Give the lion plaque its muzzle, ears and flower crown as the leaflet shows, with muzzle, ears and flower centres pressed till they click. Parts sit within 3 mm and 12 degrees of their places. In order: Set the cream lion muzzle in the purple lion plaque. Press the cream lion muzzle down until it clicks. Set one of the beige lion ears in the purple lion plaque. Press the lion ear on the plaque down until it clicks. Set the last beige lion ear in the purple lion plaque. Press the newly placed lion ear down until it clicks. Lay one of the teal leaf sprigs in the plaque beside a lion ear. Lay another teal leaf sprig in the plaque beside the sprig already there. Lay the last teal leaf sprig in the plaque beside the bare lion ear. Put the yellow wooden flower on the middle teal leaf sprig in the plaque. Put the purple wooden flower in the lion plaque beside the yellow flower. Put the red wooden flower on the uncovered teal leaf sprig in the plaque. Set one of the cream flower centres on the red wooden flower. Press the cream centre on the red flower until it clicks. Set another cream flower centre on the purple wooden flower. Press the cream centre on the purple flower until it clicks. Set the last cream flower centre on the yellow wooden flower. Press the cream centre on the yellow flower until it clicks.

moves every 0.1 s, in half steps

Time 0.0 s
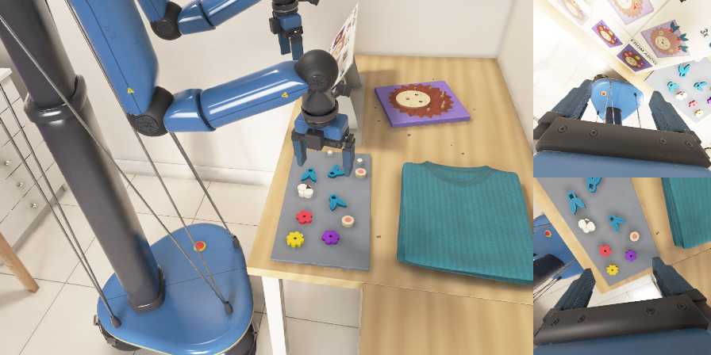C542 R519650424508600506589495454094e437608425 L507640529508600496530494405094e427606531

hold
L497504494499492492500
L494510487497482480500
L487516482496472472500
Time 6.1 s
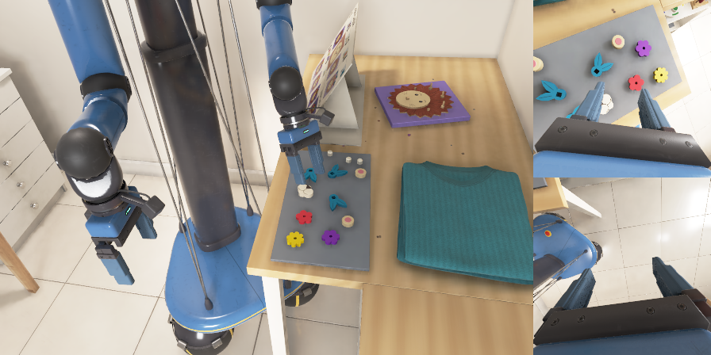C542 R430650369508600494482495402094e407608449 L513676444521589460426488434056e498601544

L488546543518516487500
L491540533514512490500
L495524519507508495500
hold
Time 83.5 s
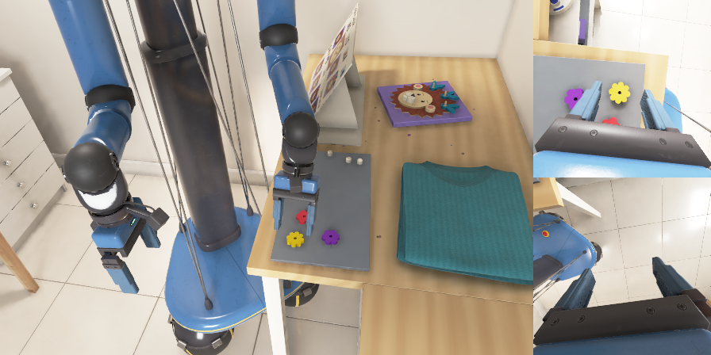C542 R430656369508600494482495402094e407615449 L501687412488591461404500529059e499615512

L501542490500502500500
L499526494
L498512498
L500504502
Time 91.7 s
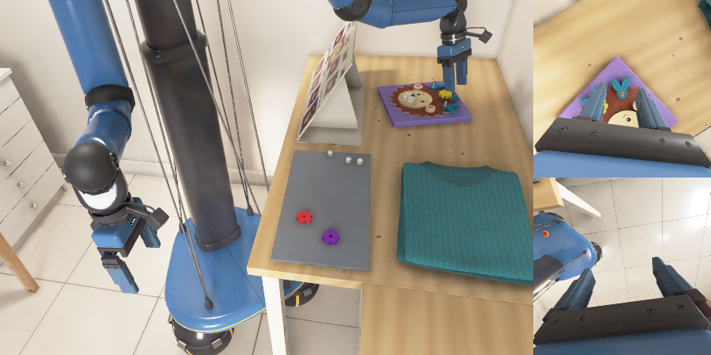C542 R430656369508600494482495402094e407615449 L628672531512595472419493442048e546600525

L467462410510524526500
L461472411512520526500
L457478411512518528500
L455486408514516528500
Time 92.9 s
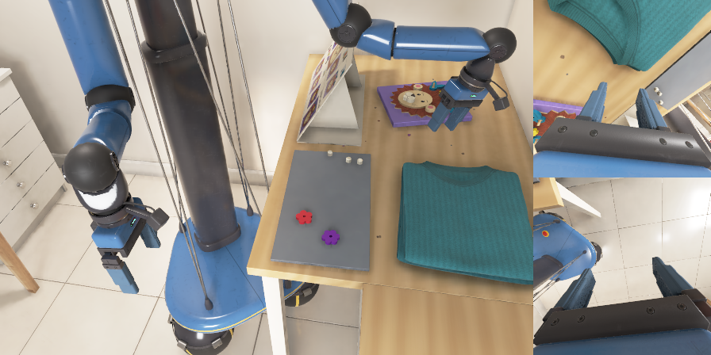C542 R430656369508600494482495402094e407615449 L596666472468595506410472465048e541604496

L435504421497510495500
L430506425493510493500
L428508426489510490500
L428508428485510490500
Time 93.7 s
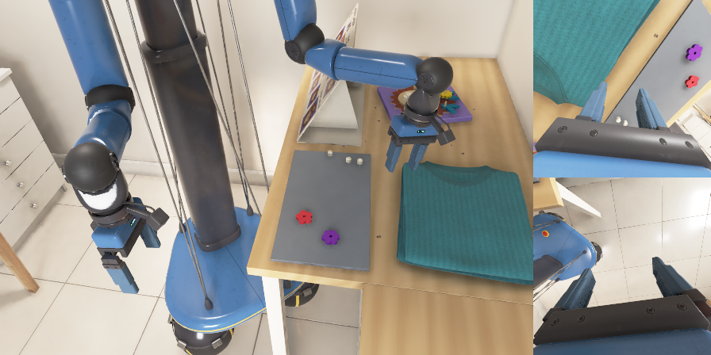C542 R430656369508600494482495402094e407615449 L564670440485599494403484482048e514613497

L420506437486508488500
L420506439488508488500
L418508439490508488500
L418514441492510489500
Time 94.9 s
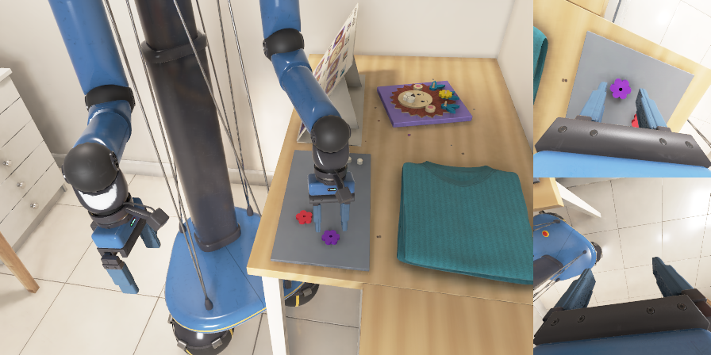C542 R430656369508600494482495402094e407615449 L522685412500598479400500501048e502614500

hold
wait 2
L500500500500500500511
hold
hold
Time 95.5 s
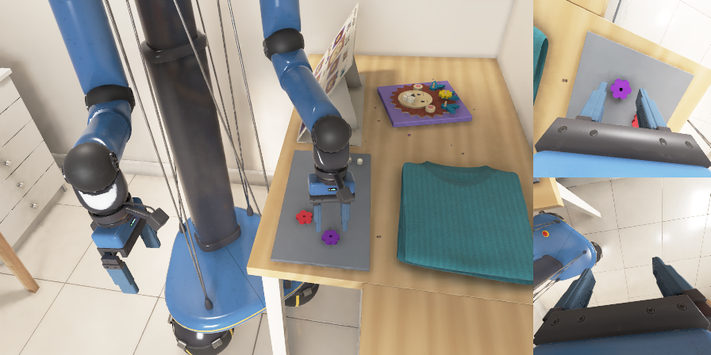C542 R430656369508600494482495402094e407615449 L522685412500598479400500501049e502614500

L500498500
hold
hold
L500514498
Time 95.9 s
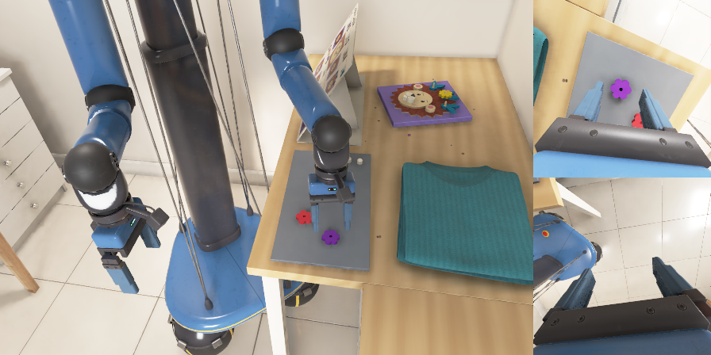C542 R430656369508600494482495402094e407615449 L522685412500598479400500501059e502614500

L501538494
L501546492
L501536494
L500520498
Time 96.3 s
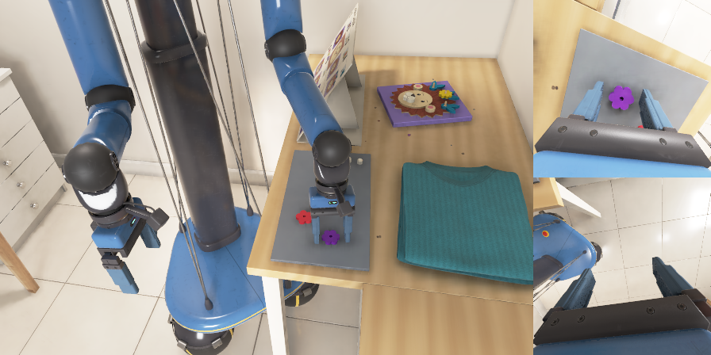C542 R431656369508600494482495402094e407615449 L522694410500598480400500501059e503614497

hold
hold
hold
hold
L500500500500500500460
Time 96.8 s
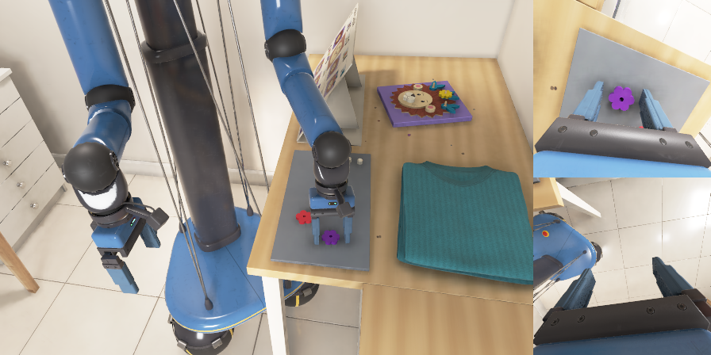C542 R430656369508600494482495402094e407615449 L522694410500598479400500501059e503614497

L500500500500500500460
L500500500500500500460
L500500500500500500460
L500500500500500500490
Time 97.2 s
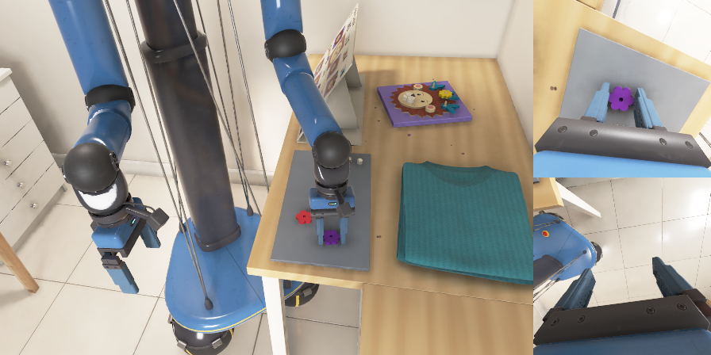C542 R430656369508600494482495402094e407615449 L522694410500598479400500501041e503614497

L500500500500500500490
L500488500500500500490
L500466500
L511446510502496500500
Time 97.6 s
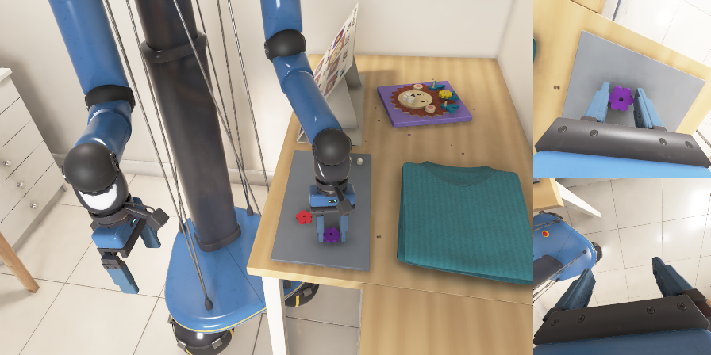C542 R431656369508600494482495402094e407615449 L522691410500598479400500501041e502614498

L531434523506484503500
L553436538508476503500
L569444553510476503500
L577458564512476504500
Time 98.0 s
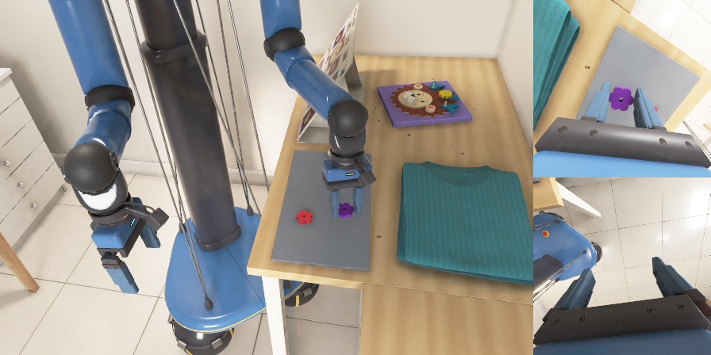C542 R430656369508600494482495402094e407615449 L533677418500599484401498487041e502615502

L583474569514476504500
L584484571513480506500
L584488571515482508500
L584490573517482509500
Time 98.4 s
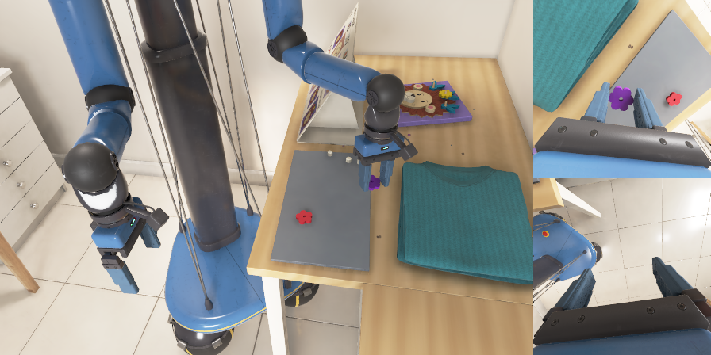C542 R430656369508600494482495402094e407615449 L551672434497600493405495471041e505614502

L584492575521482511500
L584492575523482511500
L581492577524482514500
L581494579524482514500
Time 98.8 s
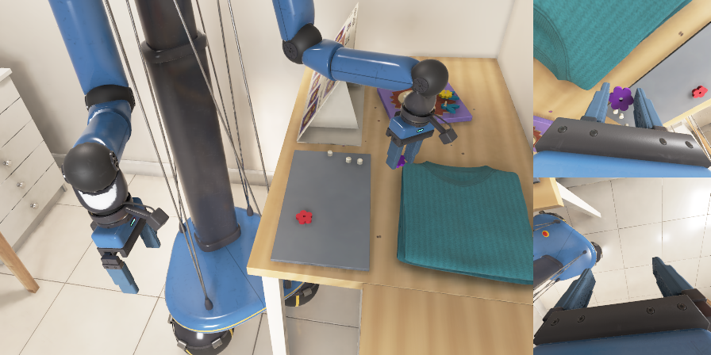C542 R430656369508600494482495402094e407615449 L569671450487599507410491456041e515613497

L581494579526482514500
L579496581526482514500
L575496582523484511500
L572498586519484509500
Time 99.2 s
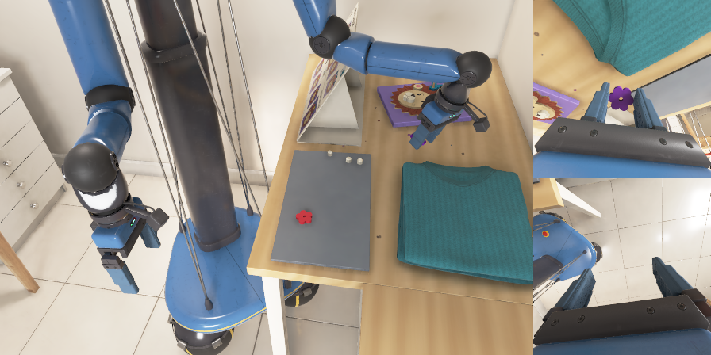C542 R431656369508600494482495402094e407615449 L586670468475594522418491443041e531608493

L570498587513484506500
L568498589508484501500
L566500589501482496500
L564502588495482491500
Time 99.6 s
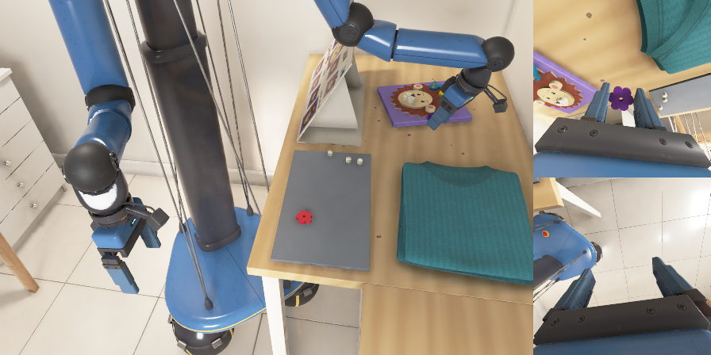C542 R431656369508600494482495402094e407615449 L601670487470592523427493432041e543603496

L561504590490482486500
L559508590485482481500
L556512585481482477500
L553516581482482473500
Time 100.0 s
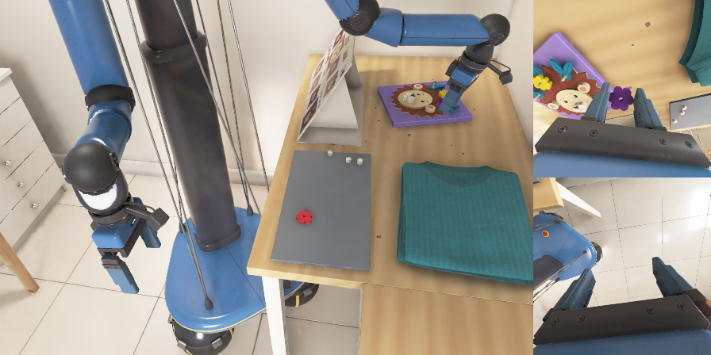C542 R431656369508600494482495402094e407615449 L614672507479597509436493423041e547601507

L545520576482482471500
L540524573482484469500
L536526570485484467500
L530526567489484468500
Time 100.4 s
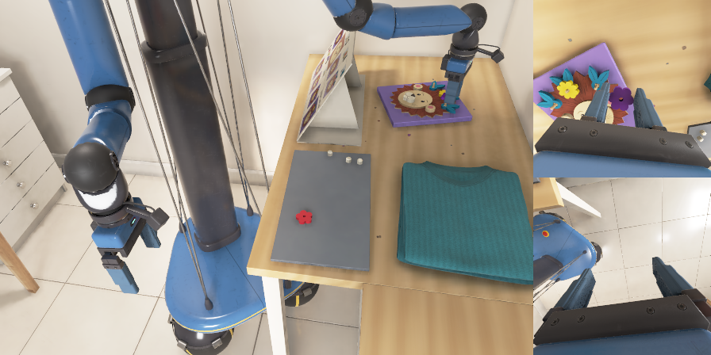C542 R431656369508600494482495402094e407615449 L624677523502600494446496416041e545603516

L525526562490484470500
L517524547493488479500
L507522519498496490500
L500516502
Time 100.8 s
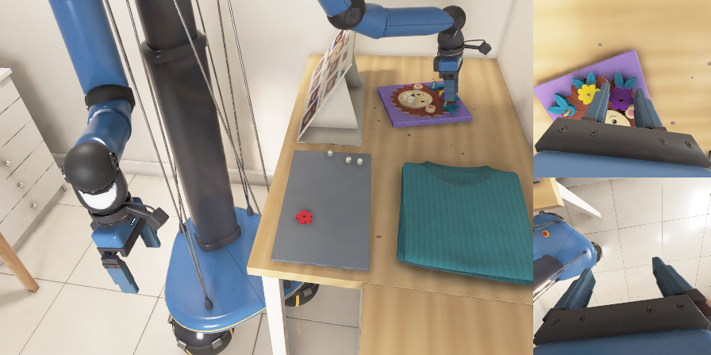C542 R430656370508600494482495402094e407615449 L627682533518598490453500412041e542604520

L498508498
hold
hold
hold
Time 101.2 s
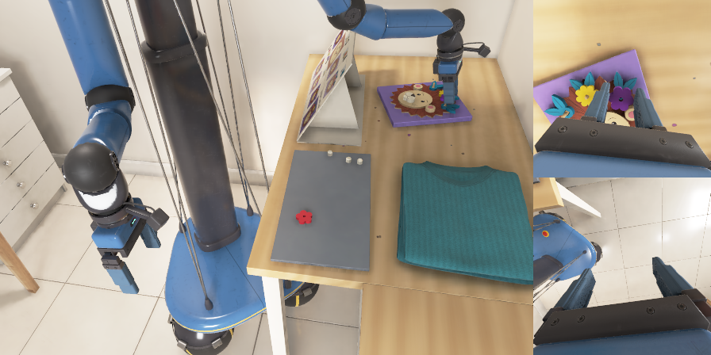C542 R430656369508600494482495402094e407615449 L627683533518598490452500412041e542604520

hold
hold
hold
L500504500
L500510500
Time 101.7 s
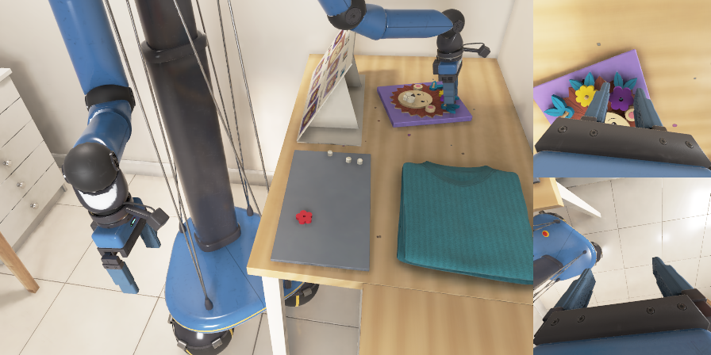C542 R430656369508600494482495402094e407615449 L627684533518598490452500412041e542603520

L498514502
L498518502
L500520500
L500520500
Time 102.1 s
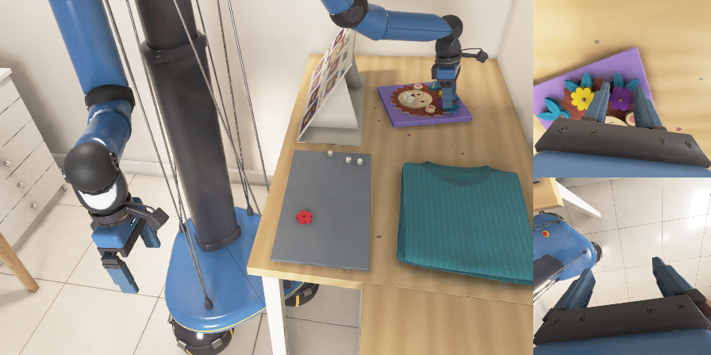C542 R430656369508600494482495402094e407615449 L627688533518598490452500412041e544603521

L500512500
hold
hold
L500502500500500500513
hold
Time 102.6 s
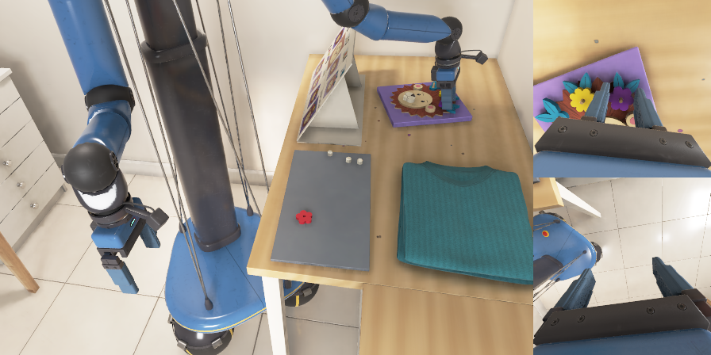C542 R430656369508600494482495402094e407615449 L627689533518598490452500412041e544602521

hold
hold
hold
hold
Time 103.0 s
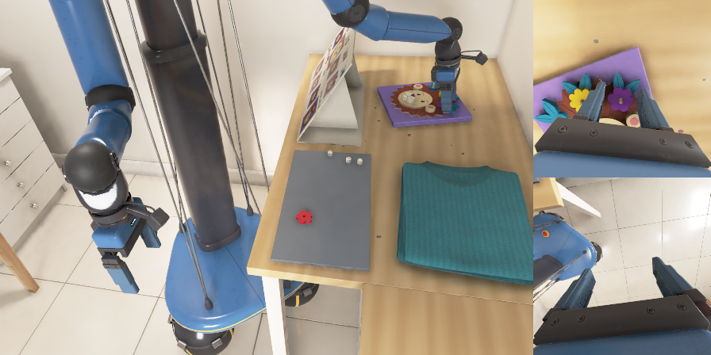C542 R431656369508600494482495402094e407615449 L627689533518598490452500412054e544602521

L500486500
L500464500
L494450483503508507500
L485448453511524518500
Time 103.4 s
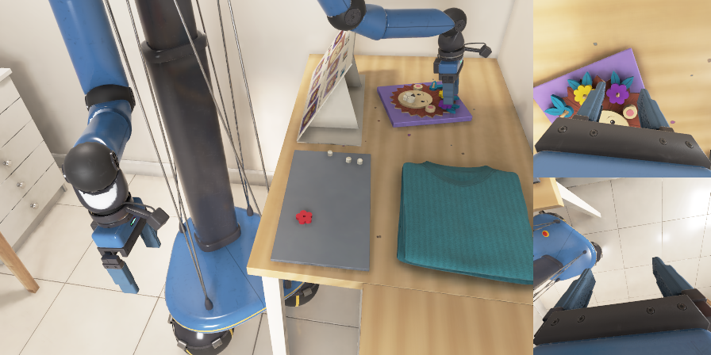C542 R430656370508600494482495402094e407615449 L626681530514599491448500415054e542604520

L476450432518536529500
L469448423523542534500
L462452419527544534500
L454458418529544535500
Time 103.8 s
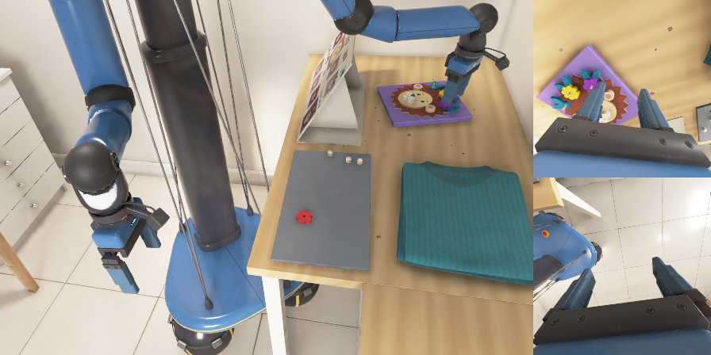C542 R431656369508600494482495402094e407615449 L619670513490599510424499435054e545603510

L447466419529544533500
L443474419528546530500
L441484418522546526500
L440490418515546520500
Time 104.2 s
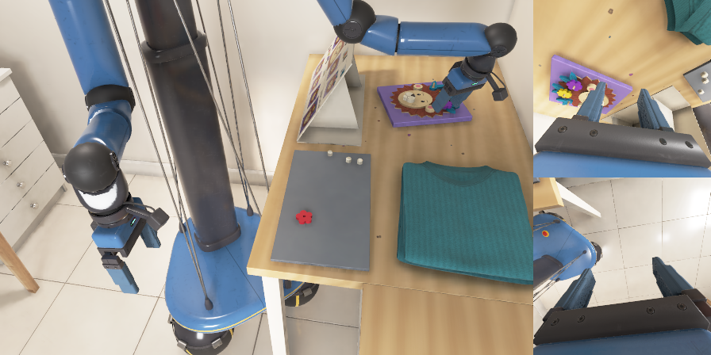C542 R431656369508600494482495402094e407615449 L606665495478591534407491464054e544603498

L437496420506544515500
L433502421494544511500
L431506423483544508500
L424508426471542506500
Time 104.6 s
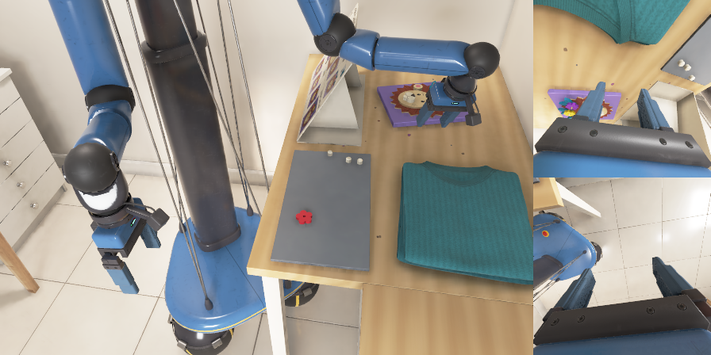C542 R431656369508600494482495402094e407615449 L591666477484593534401483499054e532607494

L420508429461542504500
L415508433453542503500
L411508434447540502500
L411508436447538500500
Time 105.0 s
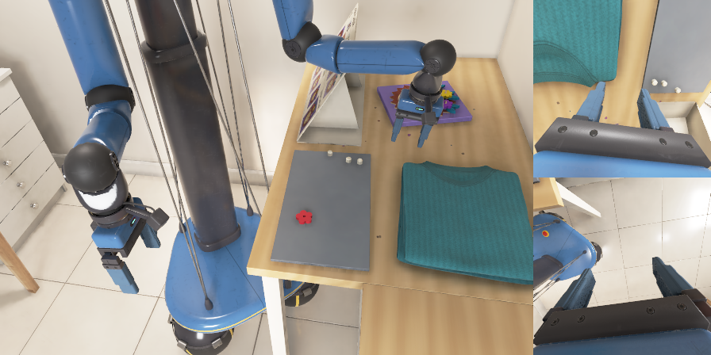C542 R430656369508600494482495402094e407615449 L572668463489599504407489535054e513614501

L408508438451536501500
L406508439455534503500
L406510441461532504500
L405510443469530507500
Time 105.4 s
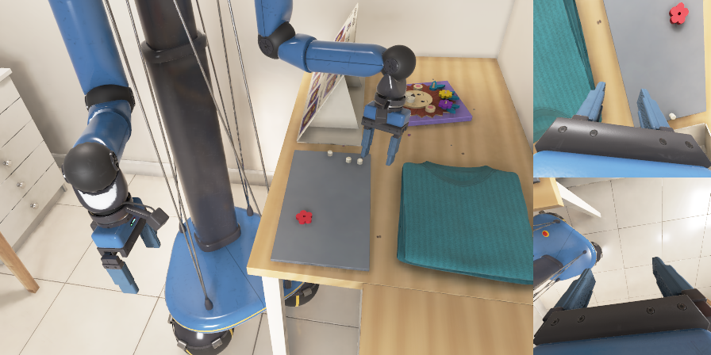C542 R430656369508600494482495402094e407615449 L551670450485596478420501560054e498615511

L403510445476530511500
L403510449482532513500
L402512453488532514500
L402514455492532511500
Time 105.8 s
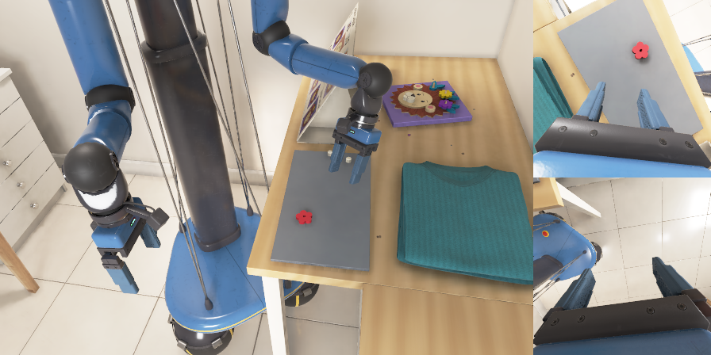C542 R430656369508600494482495402094e407615449 L529672439470592473437503578054e494615515

L405526459497532510500
L411540462501530506500
L424546468502526502500
L443544477502520498500
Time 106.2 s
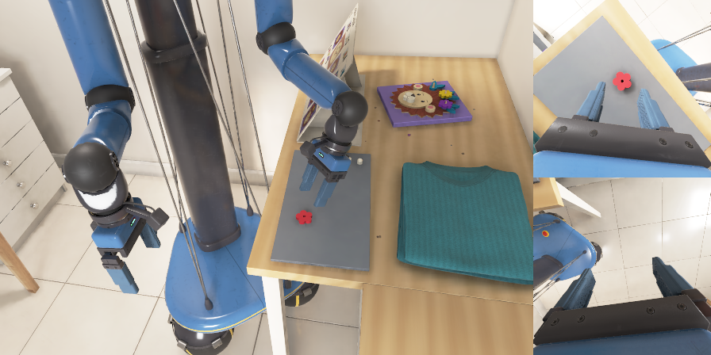C542 R430656369508600494482495402094e407615449 L511681431463591482456500590054e497615513

L464534486502512498500
L487514494500504500500
hold
L500500500
